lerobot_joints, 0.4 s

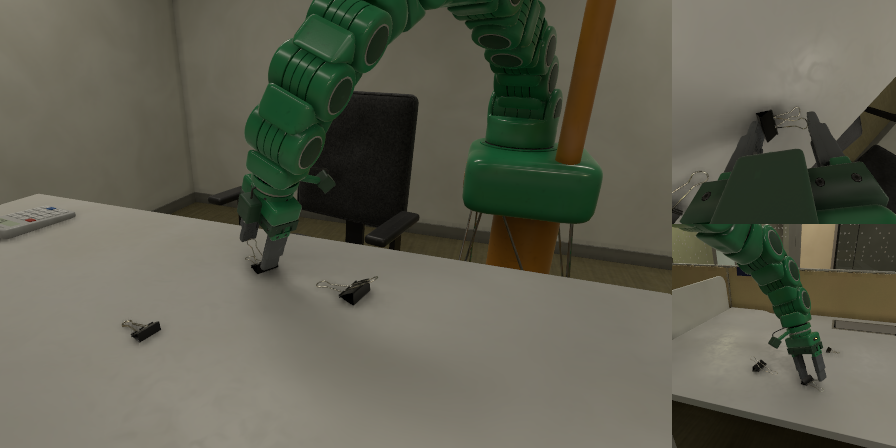R joints -72 22 3 13 -29 22 18, 452 654 785, 36 -19 -91, 80 -44 41, 59. Camera 109 1217 1084, 32 -87 -37, -94 -35 1
{"j1.pos": -71.5, "j2.pos": 22.0, "j3.pos": 2.9, "j4.pos": 13.0, "j5.pos": -28.9, "j6.pos": 22.2, "j7.pos": 17.8, "grip.pos": 63}

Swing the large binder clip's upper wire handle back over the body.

{"j1.pos": -71.4, "j2.pos": 22.1, "j3.pos": 2.2, "j4.pos": 13.1, "j5.pos": -30.1, "j6.pos": 22.3, "j7.pos": 19.6, "grip.pos": 62}
